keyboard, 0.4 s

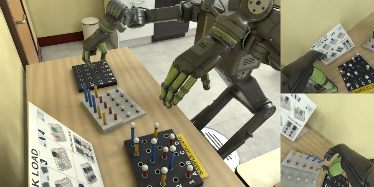R -174 451 774, 1 100 1, -92 1 -38, 20, tips 15 29 124, 24 65 125, 6 64 125, -10 41 66, -21 39 60. L 110 318 419, 0 100 0, 93 0 38, 96, tips 15 12 123, 21 -106 124, 4 -106 125, -13 -107 122, -28 -104 102. Base. Camera 678, 0 61 79, 100 0 0

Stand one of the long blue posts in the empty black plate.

R> a1 f30 s42
